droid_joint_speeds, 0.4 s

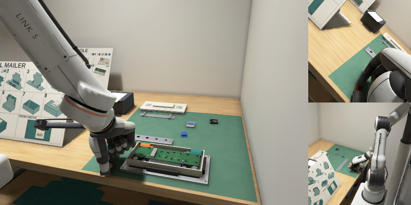R joints 75 19 133 -104 -51 56, 294 -323 806, 2 0 -100, 98 18 2, 5, tips 25 47 155, 25 84 157, 9 62 99, -14 57 88, -30 57 79. Torso joints 495. Base. Camera -175 -573 1199, 91 21 -36, 21 -98 -4

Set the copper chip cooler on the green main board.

[0.00, -0.14, -0.13, -0.13, -0.09, 0.40, 1.00, 0.000, 0.000, 0.000, 0.000, 0.000, 0.000, 0.000, 0.000, -0.014, 0.000, 0.003, -0.012, -0.002, 0.002, -0.008, 0.000, 0.000, 0.000, 0.000]
